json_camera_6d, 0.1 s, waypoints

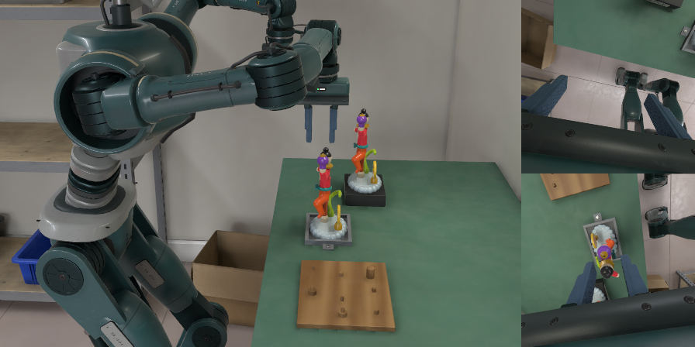R 125 -78 1450, 1 93 37, -100 -2 9, 36. L 50 -214 1756, 1 93 37, -8 37 -93, 110. Base. Camera 702, -1 -93 -37
{"right": {"position": [0.125, -0.078, 1.450], "rotation": [-0.093, 0.366, -0.926, -0.996, -0.023, 0.091], "gripper": 0.036}, "left": {"position": [0.050, -0.214, 1.756], "rotation": [0.997, 0.018, -0.076, -0.078, 0.369, -0.926], "gripper": 0.110}, "base": [0.000, 0.000, 0.000]}

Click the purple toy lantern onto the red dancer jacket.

{"right": {"position": [0.058, -0.133, 1.459], "rotation": [-0.088, 0.365, -0.927, -0.996, -0.022, 0.086], "gripper": 0.036}, "left": {"position": [0.050, -0.213, 1.756], "rotation": [0.997, 0.018, -0.076, -0.078, 0.368, -0.927], "gripper": 0.110}, "base": [0.000, 0.000, 0.000]}
